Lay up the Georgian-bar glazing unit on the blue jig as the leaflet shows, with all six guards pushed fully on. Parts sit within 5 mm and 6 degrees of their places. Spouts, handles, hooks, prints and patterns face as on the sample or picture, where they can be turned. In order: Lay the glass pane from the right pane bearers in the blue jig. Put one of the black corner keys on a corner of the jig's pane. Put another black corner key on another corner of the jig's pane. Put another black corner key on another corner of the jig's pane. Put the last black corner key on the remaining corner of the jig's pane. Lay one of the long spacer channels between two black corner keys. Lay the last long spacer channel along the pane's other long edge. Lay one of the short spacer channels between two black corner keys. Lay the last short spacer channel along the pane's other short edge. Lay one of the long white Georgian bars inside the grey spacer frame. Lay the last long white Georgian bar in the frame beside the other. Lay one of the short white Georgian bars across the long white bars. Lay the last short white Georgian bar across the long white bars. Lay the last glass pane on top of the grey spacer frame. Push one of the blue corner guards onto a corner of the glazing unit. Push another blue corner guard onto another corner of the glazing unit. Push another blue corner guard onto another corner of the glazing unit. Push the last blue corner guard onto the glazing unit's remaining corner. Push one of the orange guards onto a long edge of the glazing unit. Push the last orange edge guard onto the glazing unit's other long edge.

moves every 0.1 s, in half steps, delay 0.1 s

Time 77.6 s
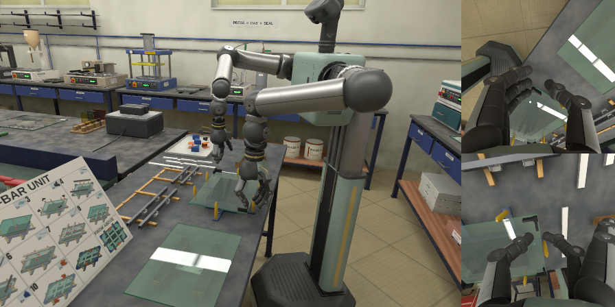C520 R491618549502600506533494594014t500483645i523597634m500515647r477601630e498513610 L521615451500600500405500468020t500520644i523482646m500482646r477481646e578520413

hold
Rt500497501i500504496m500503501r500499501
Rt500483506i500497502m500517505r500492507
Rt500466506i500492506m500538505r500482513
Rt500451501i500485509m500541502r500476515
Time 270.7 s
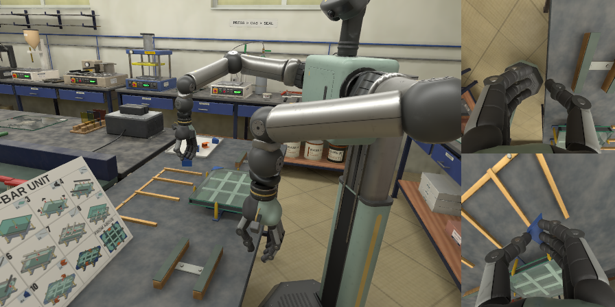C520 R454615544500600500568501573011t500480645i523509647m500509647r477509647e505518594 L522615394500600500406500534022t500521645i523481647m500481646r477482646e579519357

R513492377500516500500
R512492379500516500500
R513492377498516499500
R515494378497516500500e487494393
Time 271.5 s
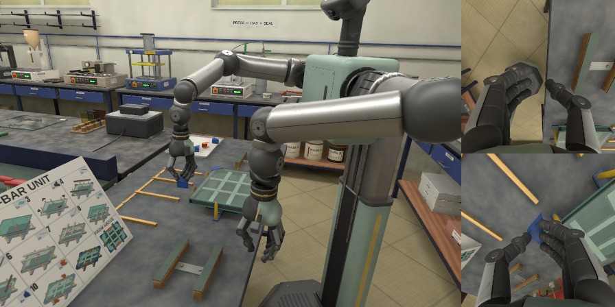C520 R459614490500600499584501555011t500480645i523509647m500509647r477509647e497517553 L522615394500600500406500534022t500521645i523481647m500481646r477482646e579519357

R507534434499510502500
R506540460
R505538479
R503526492499502502500
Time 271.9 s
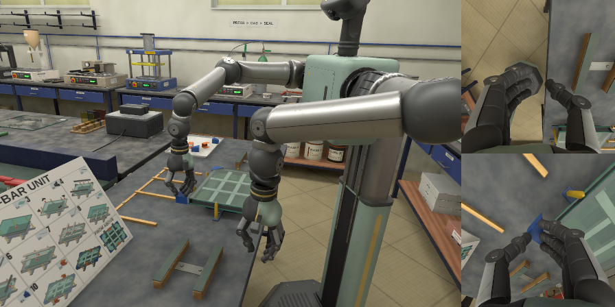C520 R461623476500600499586501550011t500480645i523509647m500509647r477509647e500525535 L522615394500600500406500534022t500521645i523481647m500481646r477482646e579519357

R502514497
hold
hold
hold
hold
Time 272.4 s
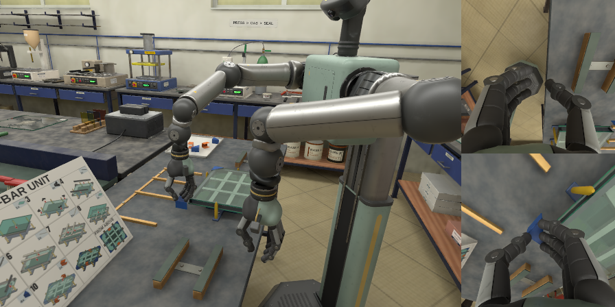C520 R461625476499600499587501549011t500480645i523509647m500509647r477509647e500527534 L522615394500600500406500534022t500521645i523481647m500481646r477482646e579519357

hold
R502498504
R503498507
hold
R504498505
hold
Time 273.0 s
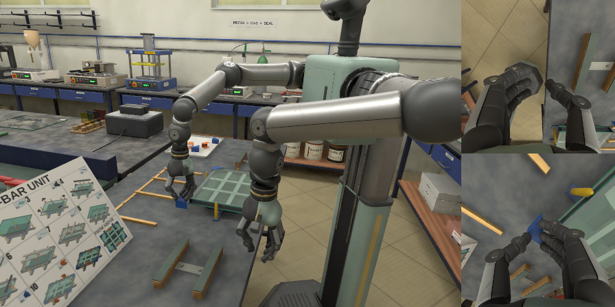C520 R460625476499600499587501549011t500480645i523509647m500509647r477509647e500526535 L522615394500600500406500534022t500521645i523481647m500481646r477482646e579519357

hold
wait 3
R505498503
R507498505501500498500
R508498506
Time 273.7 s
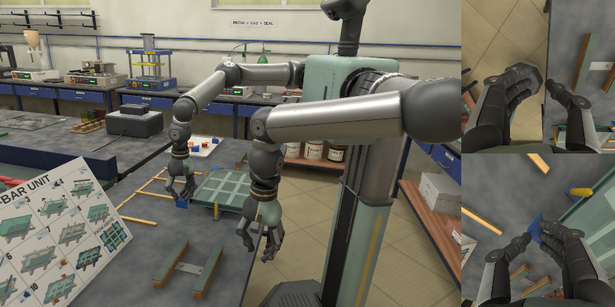C520 R461625476499600499587501549011t500480645i523509647m500509647r477509647e499526535 L522615394500600500406500534022t500521645i523481647m500481646r477482646e579519357

R513500506
R514500508
R515500510
R515498510
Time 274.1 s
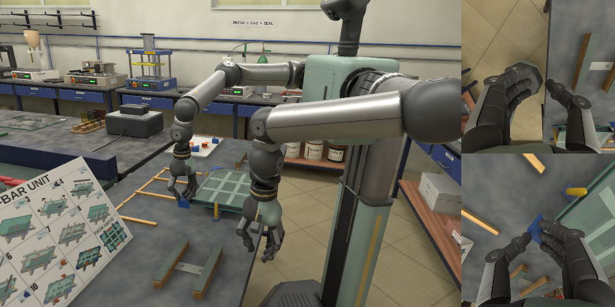C520 R463625477500600500587500550011t500480645i523509647m500509647r477509647e499526537 L522615394500600500406500534022t500521645i523481647m500481646r477482646e579519357

R515498510
R515498510
R515498510
R520500514501500498500
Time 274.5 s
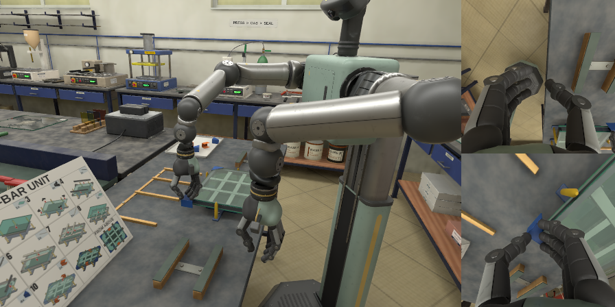C520 R465625479500600500587501549011t500479645i523509647m500509647r477509647e498526541 L522615394500600500406500534022t500521645i523481647m500481646r477482646e579519357

R523500516
R528500520501500496500
R532500520
R534500521503500495500
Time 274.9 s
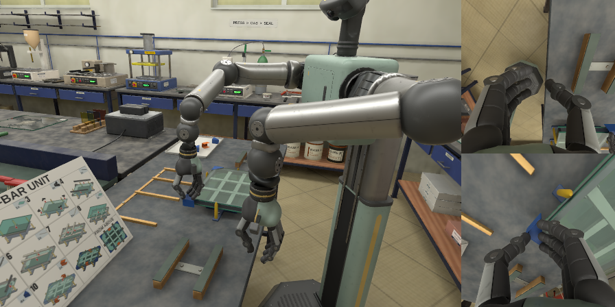C520 R467625480499600499587501549011t500478645i523507646m500507646r477507646e498525544 L522615394500600500406500534022t500521645i523481647m500481646r477482646e579519357

R532500520
R531500519
R531500519
R527502517
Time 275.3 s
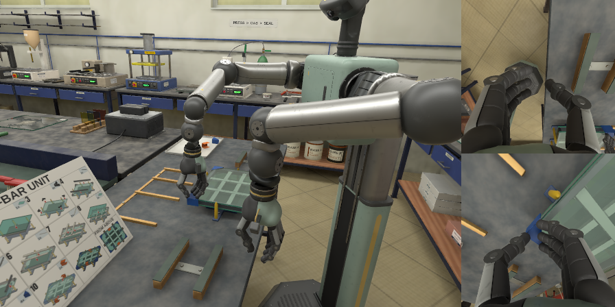C520 R471625482499600499587501549011t500477645i523507646m500506646r477507646e497525547 L522615394500600500406500534022t500521645i523481647m500481646r477482646e579519357

R524502515
hold
hold
R522500513
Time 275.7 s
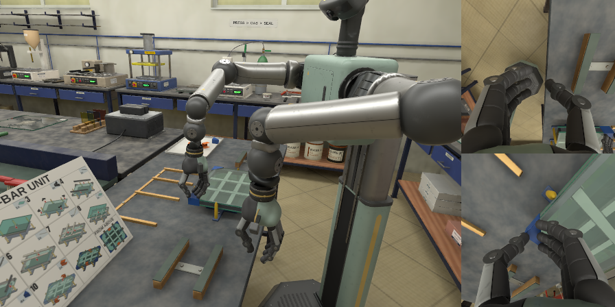C520 R472625483498600499587502549011t500476645i523505645m500505646r477505645e497525549 L522615394500600500406500534022t500521645i523481647m500481646r477482646e579519357

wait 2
R519500511t500529488i500492496m500492496r500492496
R515500510t500520493i500500498m500501498r500500498
R510498507t500509498i500510500m500510500r500509500
R505494506505500493500t500504500i500512501m500512501r500512501
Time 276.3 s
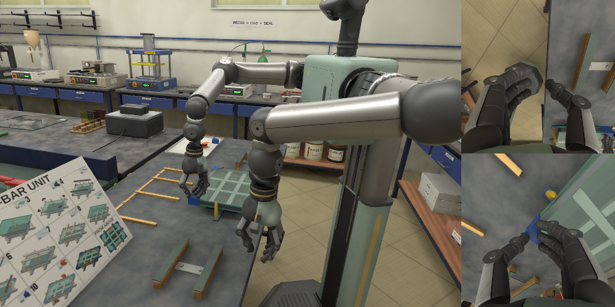C520 R472625483499600499587501549014t500476645i523508645m500508645r477508645e497525548 L522615394500600500406500534022t500521645i523481647m500481646r477482646e579519357

R499488509503506495500t500505499i500511501m500511501r500512501
R492484519502516497500i500507501r500507501
R491480540501534498500e498476523
R492480563500550500500t500501500i500501500e496476554
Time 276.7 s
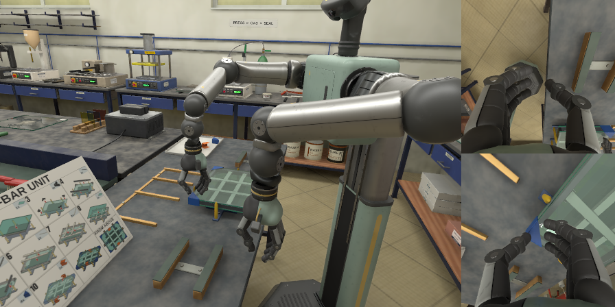C520 R471623485501600501591499541021t500480645i523518646m500518646r477518646e497525547 L522614394500600500406500534022t500521645i523481647m500481646r477482646e579519357

R492482587500566500500e499482575
R492488605500580500500e502488587
R492490612502586501500e507494591
R492492612502588501500e512500587
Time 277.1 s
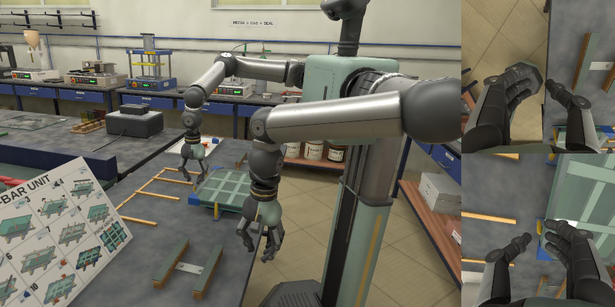C520 R468620505501600500599499490021t500480645i523519646m500519646r477519646e497520564 L522614394500600500406500534022t500521645i523481647m500481646r477482646e579519357

R493496610502588501500e517492583
R492496609502588501500e521496581
R493496607500586500500e525504579
R493500610500588500500
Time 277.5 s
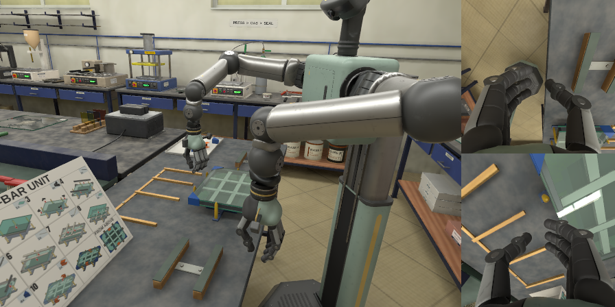C520 R466619528501600500572500430021t500480645i523519646m500519646r477519646e501518584 L522615394500600500406500534022t500521645i523481647m500481646r477482646e579519357

R492500612502588501500
R491500614503590500500
R490500611502588501500
R493502607502586501500e535494554
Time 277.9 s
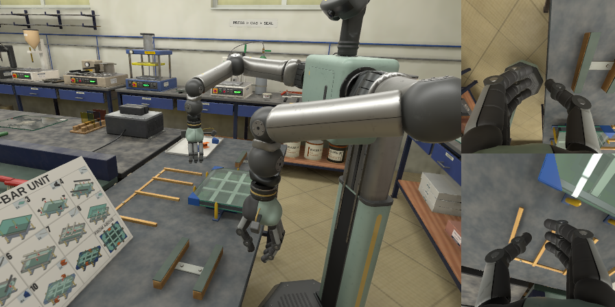C520 R463619555500600500505500400021t500480645i523519646m500519646r477519646e511522605 L522614395500600500406500534022t500521645i523481647m500481646r477482646e579519357

R494504609502586501500e534490546
R490502608502586501500e535504547
R492504609500586500500e533514540
R492506609500588500500e531512536
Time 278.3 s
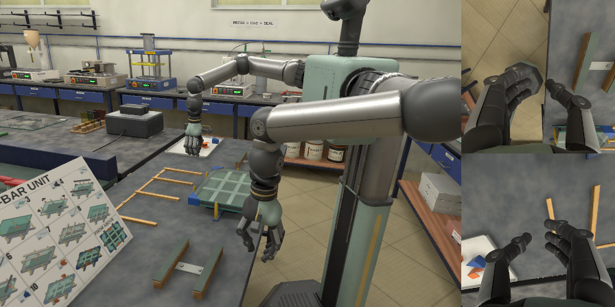C520 R461620579501600500442500418021t500480645i523519646m500519646r477519646e519522616 L522614395500600500406500534022t500521645i523481647m500481646r477482646e579519357

R492508609502588501500
R492508609502586501500
R492508609502588501500
R493508607502586501500
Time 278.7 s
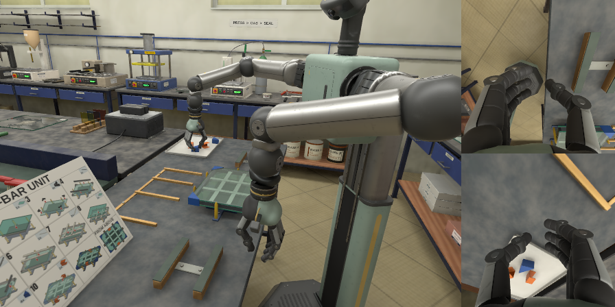C520 R459622603500600499404500472021t500480645i523519646m500519646r477519646e525525622 L522614395500600500406500534022t500521645i523481647m500481646r477482646e579519357

R492510609502588501500
R491512606502586501500
R493514603502582501500
R494516599502580501500
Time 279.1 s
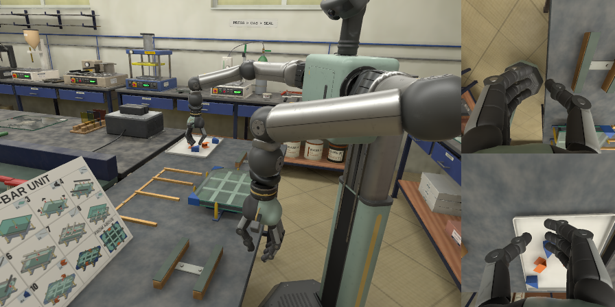C520 R456625627500600499407500536021t500480645i523519646m500519646r477519646e526530623 L522614395500600500406500534022t500521645i523481647m500481646r477482646e579519357

R494514579502564501500
R495514555502546501500
R499510533502526501500
R501506516502512501500e491502489
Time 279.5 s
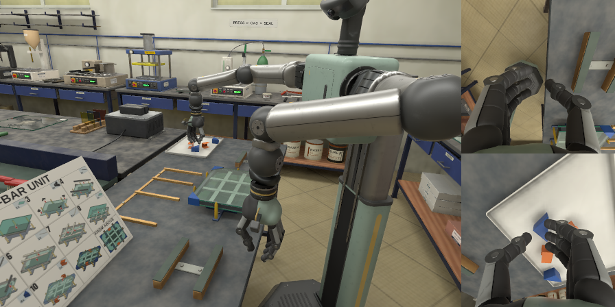C520 R455629640500600499426501568021t500480645i523519646m500519646r477519646e522534619 L522614395500600500406500534022t500521645i523481647m500481646r477482646e579519357

hold
hold
hold
hold
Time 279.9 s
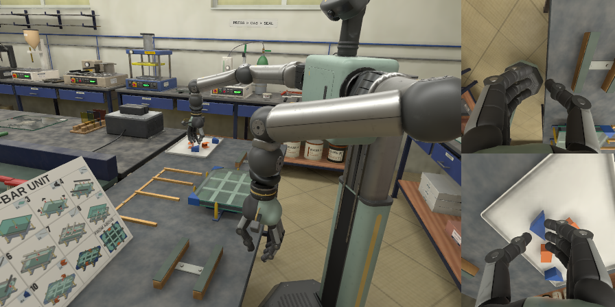C520 R455629641499600499427500569021t500480645i523519646m500519646r477519646e522533619 L522614395500600500406500534022t500521645i523481647m500481646r477482646e579519357

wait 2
R502498497
R502498494
R503498495
hold
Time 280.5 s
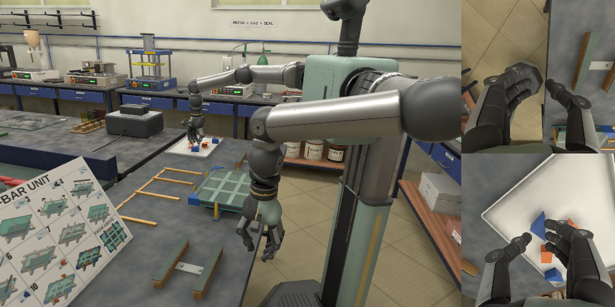C520 R455629640499600499427500568021t500480645i523519646m500519646r477519646e522533619 L522614395500600500406500534022t500521645i523481647m500481646r477482646e579519357

hold
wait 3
R504500498
R504502498500502500500
R504508501
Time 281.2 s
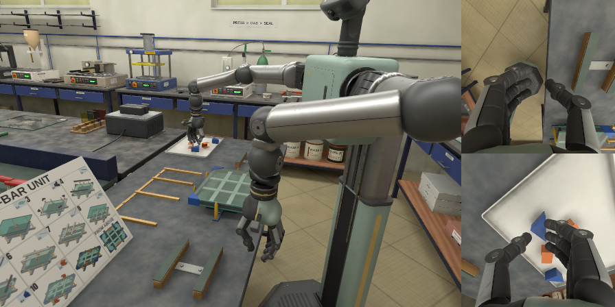C520 R455630640500600499428500569021t500480645i523519646m500519646r477519646e522533619 L522614395500600500406500534022t500521645i523481647m500481646r477482646e579519357

R504512501
R504516501
R503516500
R501512498
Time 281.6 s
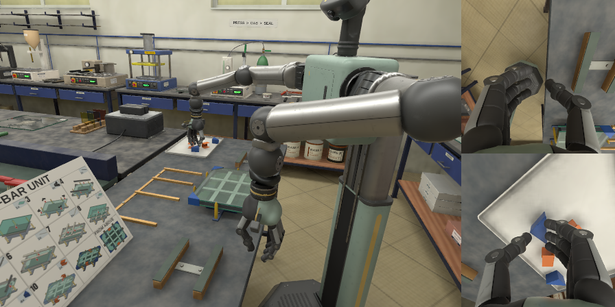C520 R455633640500600499428500569021t500480645i523519646m500519646r477519646e521535618 L522614395500600500406500534022t500521645i523481647m500481646r477482646e579519357

R503506500t500502500i500499500m500499500r500499500
R504502498t500505500i500496500m500496500r500495500
hold
Rt500505500i500496500m500496500r500495500
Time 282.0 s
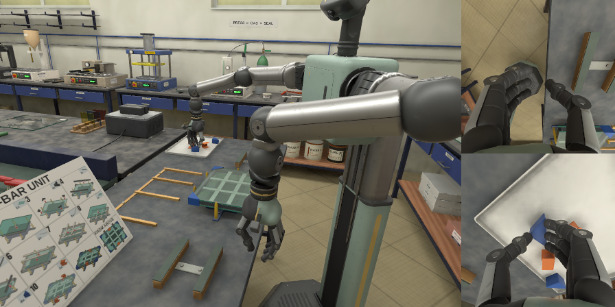C520 R455635640500600499428500569017t500482645i523517646m500517646r477517647e521536618 L522614395500600500406500534022t500521645i523481647m500481646r477482646e579519357

Rt500501500i500496500m500496500r500495500
Rt500499500i500496500m500496500r500495500
Ri500501500m500496500r500495500
Ri500501500m500495500r500494500
Rm500495500r500494500
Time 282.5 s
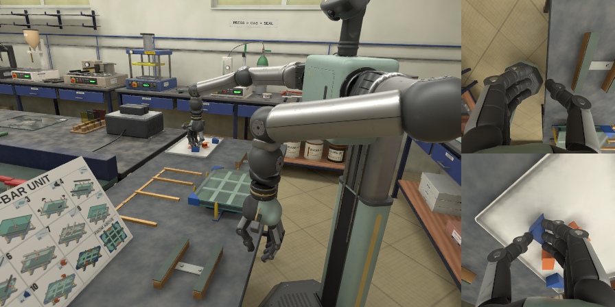C520 R455634640499600499428500569013t500482645i523514646m500512647r477512647e521536618 L522614395500600500406500534022t500521645i523481647m500481646r477482646e579519357

Rm500495500r500494499
Rm500494499r500494499
Rt500503499m500498499r500497499
R504502501t500513495i500495498m500494497r500493497
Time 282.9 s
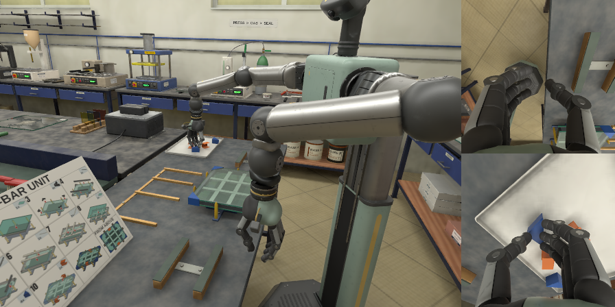C520 R455634640499600500428500569012t500480646i523514646m500509647r477509648e521536618 L522614395500600500406500534022t500521645i523481647m500481646r477482646e579519357

Rt500522490i500490496m500489495r500488494
Rt500529486i500487495m500485493r500485493
R503498500
R504494498499498502500
